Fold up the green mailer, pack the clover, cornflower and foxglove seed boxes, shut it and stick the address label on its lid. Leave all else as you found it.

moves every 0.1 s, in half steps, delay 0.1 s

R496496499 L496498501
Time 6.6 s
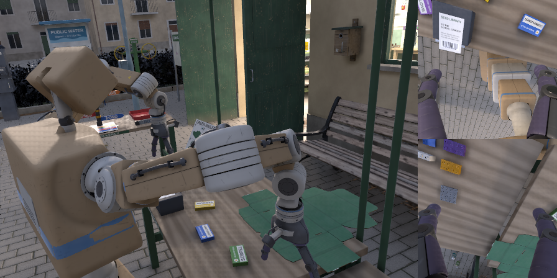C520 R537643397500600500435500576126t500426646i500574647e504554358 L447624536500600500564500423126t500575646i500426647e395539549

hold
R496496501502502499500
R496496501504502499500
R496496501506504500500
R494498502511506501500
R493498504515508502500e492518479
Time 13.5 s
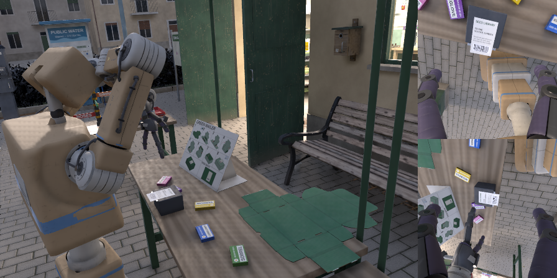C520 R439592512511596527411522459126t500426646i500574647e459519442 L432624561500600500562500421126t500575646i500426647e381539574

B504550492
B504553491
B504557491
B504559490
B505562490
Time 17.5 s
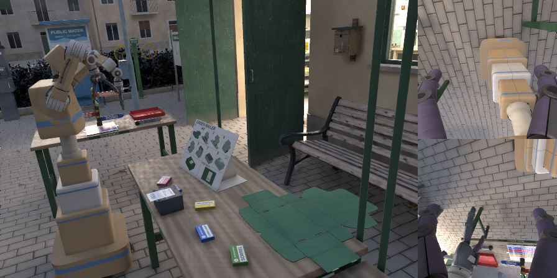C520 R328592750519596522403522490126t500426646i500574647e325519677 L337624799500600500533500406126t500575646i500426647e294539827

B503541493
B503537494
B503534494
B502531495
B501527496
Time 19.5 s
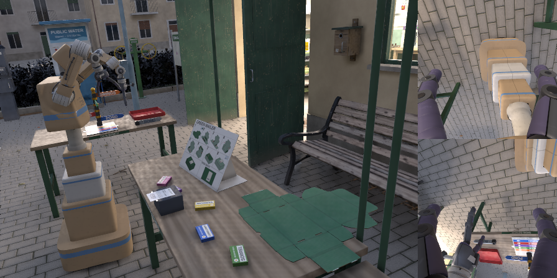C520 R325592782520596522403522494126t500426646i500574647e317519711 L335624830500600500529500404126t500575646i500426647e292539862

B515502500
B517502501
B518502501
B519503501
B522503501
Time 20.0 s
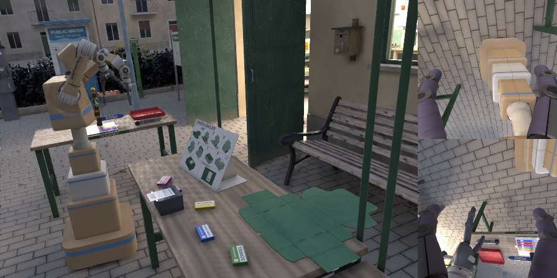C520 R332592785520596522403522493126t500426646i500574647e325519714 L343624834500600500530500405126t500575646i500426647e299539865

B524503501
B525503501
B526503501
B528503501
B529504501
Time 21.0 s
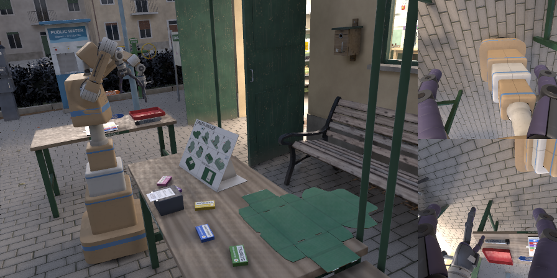C520 R360592799519596522403522493126t500426646i500574647e352519727 L370624847500600500531500405126t500575646i500426647e325539878

B538505501
B538505502
B540505502
B540505502
B541506501
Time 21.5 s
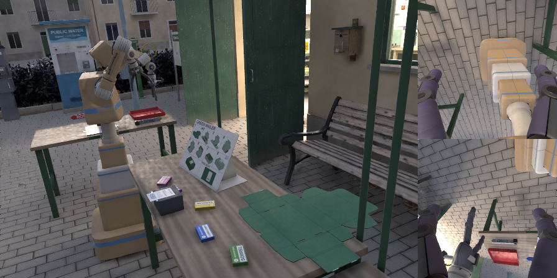C520 R378592808519596522403522492126t500426646i500574647e370519736 L388624856500600500531500405126t500575646i500426647e343539887

B542506501
B543505502
B544505502
B546506502
B546506502
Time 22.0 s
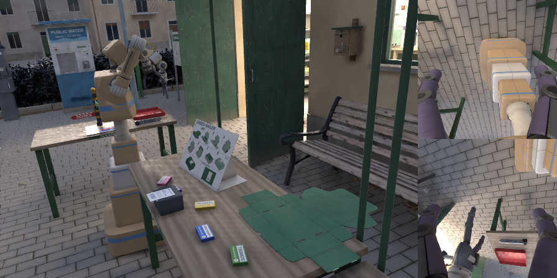C520 R398592818519596522403522491126t500426646i500574647e391519746 L408624867500600500532500405126t500575646i500426647e363539897

B548506502
B548506502
B548507502
B550507502
B550507502
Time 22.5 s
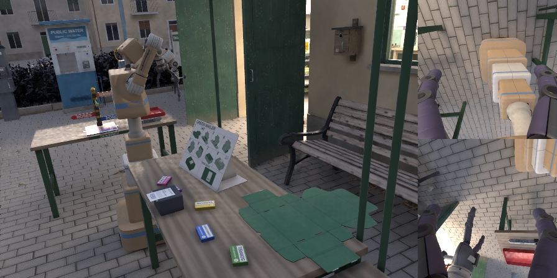C520 R419592828519596522403522491126t500426646i500574647e414519758 L428624877500600500532500405126t500575646i500426647e384539908

B549506502
B550506502
B550506502
B552507502
B551507502
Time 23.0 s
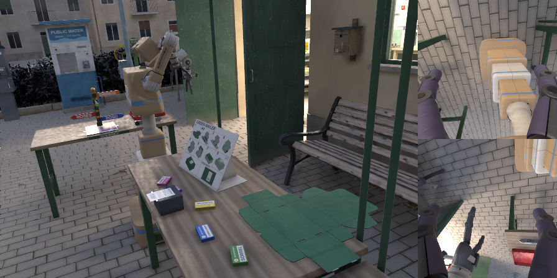C520 R445592842519596522403522490126t500426646i500574647e438519770 L454624891500600500533500406126t500575646i500426647e408539920

B551507502
B551507502
B552507502
B551507502
B551506502
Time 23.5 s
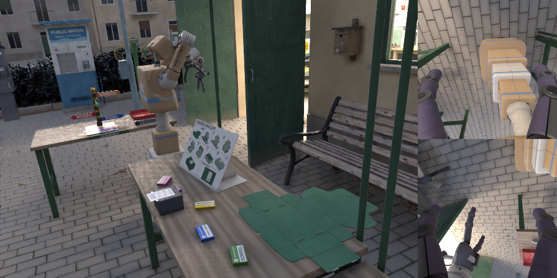C520 R469592855519596523403522489126t500426646i500574647e463519783 L478624904500600500534500406126t500575646i500426647e431539933

B550506502
B550507502
B551507502
B550506503
B550506503
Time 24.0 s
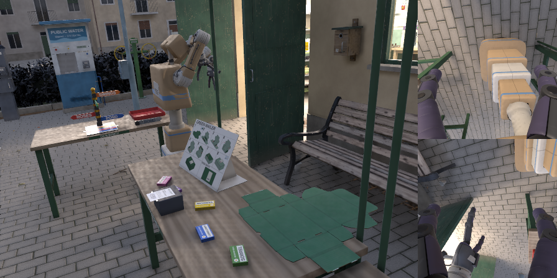C520 R493592868519596523403522489126t500426646i500574647e487519796 L501624917500600500534500406126t500575646i500426647e454539945

B548507502
B549507502
B549506502
B549506502
B547506502
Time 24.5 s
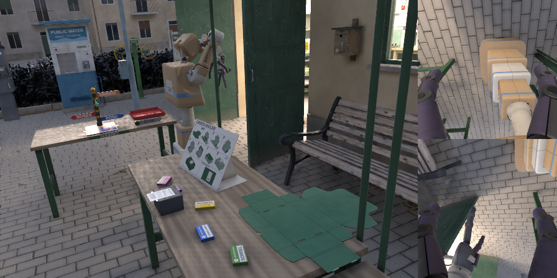C520 R516592881519596523403522488126t500426646i500574647e511519809 L524624930500600500535500406126t500575646i500426647e477539958

B545506502
B546506502
B544506501
B544506501
B543506502
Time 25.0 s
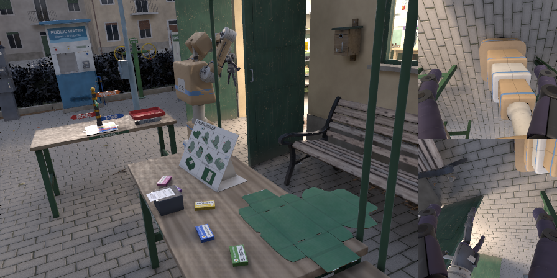C520 R537592893518596523403522487126t500426646i500574647e533519821 L545624942500600500536500407126t500575646i500426647e498539970

B542505502
B540505502
B540505502
B539505502
B537505501
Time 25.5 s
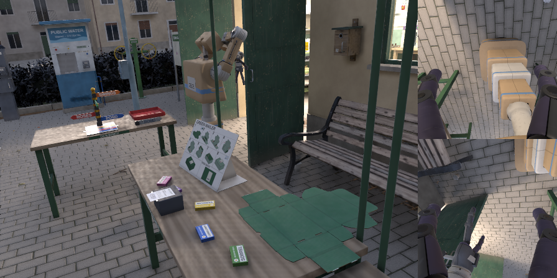C520 R554592902518596523403522486126t500426646i500574647e552519832 L561624951500600500536500407126t500575646i500426647e516539980

B535505501
B535505501
B534504502
B533504501
B530504501
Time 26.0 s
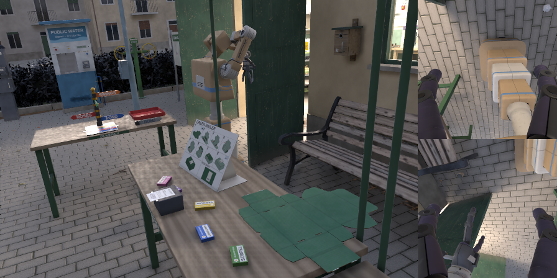C520 R570592912518596523403522486126t500426646i500574647e569519841 L577624961500600500537500407126t500575646i500426647e532539990

B529504501
B527503501
B526503501
B525503501
B523503501
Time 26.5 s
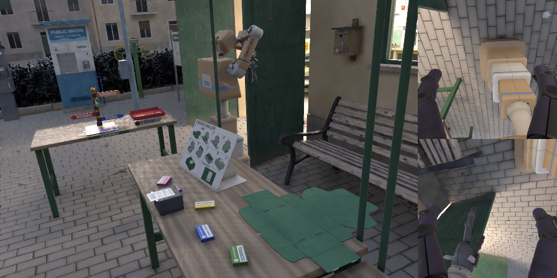C520 R584592920518596523403522486126t500426646i500574647e583519849 L590624969500600500537500407126t500575646i500426647e545539997

B521503501
B520503501
B518502501
B516502501
B514502501
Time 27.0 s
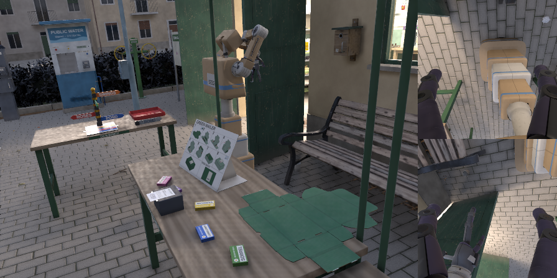C520 R594592926518596523403522485126t500426646i500574647e593519854 L601624975500600500538500407126t500575646i500426647e555539999

B513502500
B511501500
B509501500
B508501501
B506501501
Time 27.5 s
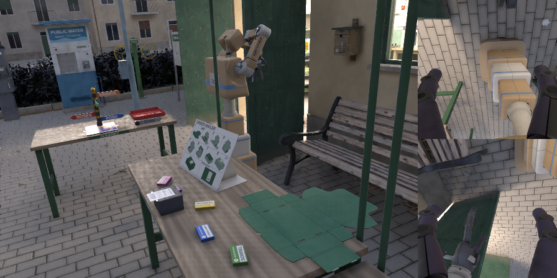C520 R599592929518596523403522485126t500426646i500574647e598519858 L606624978500600500538500407126t500575646i500426647e560539999

B504501500
hold
hold
hold
hold
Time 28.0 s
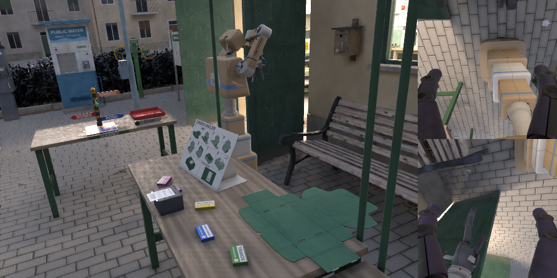C520 R601592930518596523404522485126t500426646i500574647e600519859 L607624979500600500538500407126t500575646i500426647e562539999

B500497500
B500492500
B501487500
B501483500
B501479500
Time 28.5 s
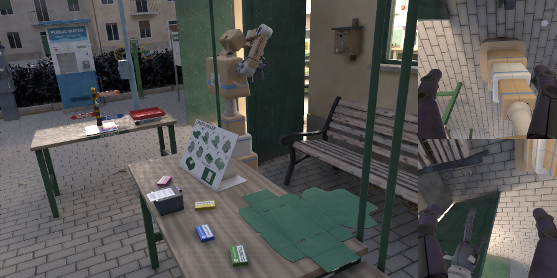C520 R602592928518596523404522485126t500426646i500574647e601519856 L608624977500600500538500407126t500575646i500426647e563539999

B501474500
B501469500
B501466500
B501462500
B502458500
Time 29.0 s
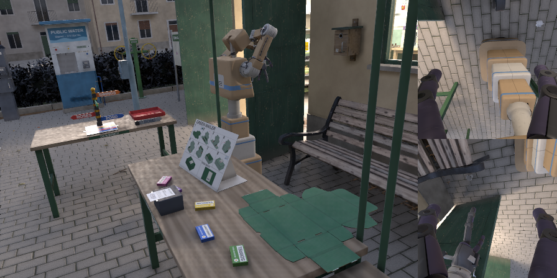C520 R609592912518596523404522485126t500426646i500574647e607519843 L615624961500600500538500407126t500575646i500426647e569539991

B502453501
B502449501
B502445500
B502443500
B502440500
